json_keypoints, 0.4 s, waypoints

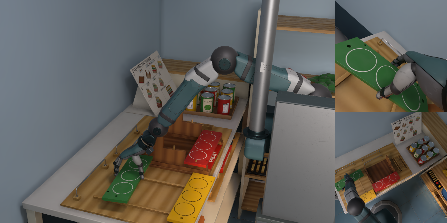R -95 641 82, -9 -3 -100, -8 100 -2, 91, tips 16 -5 124, 21 101 125, 4 102 126. Base. Camera -1334 57 969, 86 30 -41, 33 -94 1
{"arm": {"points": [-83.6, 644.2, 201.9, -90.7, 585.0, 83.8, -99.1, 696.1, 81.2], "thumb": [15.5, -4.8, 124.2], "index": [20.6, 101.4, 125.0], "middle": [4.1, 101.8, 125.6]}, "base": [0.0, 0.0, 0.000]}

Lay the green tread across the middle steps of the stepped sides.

{"arm": {"points": [-104.8, 637.6, 221.7, -62.2, 577.3, 115.4, -101.8, 663.4, 94.9], "thumb": [16.2, 25.3, 125.0], "index": [20.2, 82.1, 128.2], "middle": [4.2, 92.0, 126.3]}, "base": [0.1, 0.0, 0.000]}
